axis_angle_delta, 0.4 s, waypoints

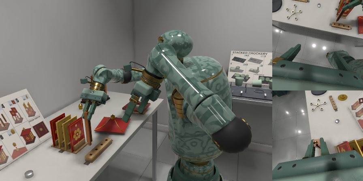R 532 198 225, 24 63 -74, 94 -35 1, 17. L 306 375 328, 43 0 -90, -32 -93 -15, 110. Base. Camera 237 1046 649, 8 -94 -33, -100 -8 -2

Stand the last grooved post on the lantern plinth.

right position: 0.0 0.0 0.3; gripper: 0.0
left position: 0.0 0.0 0.0
base: 0.0 0.0 0.0
